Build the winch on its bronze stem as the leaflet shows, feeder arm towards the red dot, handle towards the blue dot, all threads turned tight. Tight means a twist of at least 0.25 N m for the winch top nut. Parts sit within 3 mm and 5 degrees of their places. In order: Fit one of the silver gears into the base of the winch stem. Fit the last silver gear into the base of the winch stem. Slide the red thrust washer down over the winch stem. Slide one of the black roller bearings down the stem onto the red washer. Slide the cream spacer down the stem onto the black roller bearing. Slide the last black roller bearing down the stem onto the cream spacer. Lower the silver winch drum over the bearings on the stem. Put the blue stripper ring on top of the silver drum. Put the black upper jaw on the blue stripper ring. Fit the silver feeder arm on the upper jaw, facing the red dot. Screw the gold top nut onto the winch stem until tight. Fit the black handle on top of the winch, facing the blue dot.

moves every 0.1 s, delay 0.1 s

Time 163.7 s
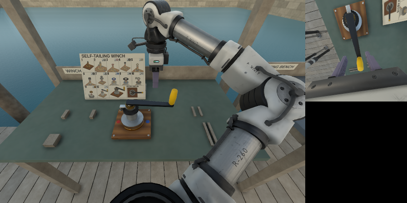C543 R502573357500600500499500600055e563544298

done
